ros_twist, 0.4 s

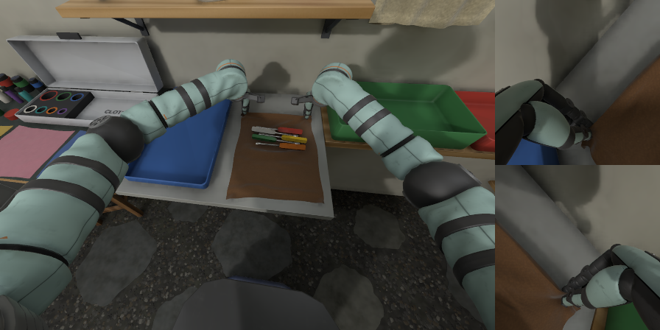R 726 -106 23, 0 0 -100, 100 0 0, 0, tips 12 33 106, 18 41 105, 4 41 106. L 724 111 24, 0 0 -100, -100 0 0, 0, tips 12 -35 104, 18 -43 105, 5 -40 105. Base. Head 9 41. Camera 214 13 455, 54 11 -83, 14 -99 -4

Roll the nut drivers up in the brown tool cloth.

right_twist: {linear: {x: -0.016, y: 0.001, z: 0.051}, angular: {x: -0.01, y: -0.09, z: 0.02}}
right_gripper: {position: 0.001}
right_thumb: {thumb_x: 0.000, thumb_y: 0.000, thumb_z: 0.000}
right_index: {index_x: 0.000, index_y: 0.000, index_z: 0.000}
right_middle: {middle_x: 0.000, middle_y: 0.000, middle_z: 0.000}
left_twist: {linear: {x: -0.017, y: -0.001, z: 0.049}, angular: {x: 0.01, y: -0.10, z: 0.02}}
left_gripper: {position: 0.000}
left_thumb: {thumb_x: 0.000, thumb_y: 0.000, thumb_z: 0.000}
left_index: {index_x: 0.000, index_y: 0.000, index_z: 0.000}
left_middle: {middle_x: 0.000, middle_y: 0.000, middle_z: 0.000}
cmd_vel: {linear: {x: 0.000, y: 0.000}, angular: {z: 0.000}}
head: {pan: 0.00, tilt: 0.00}
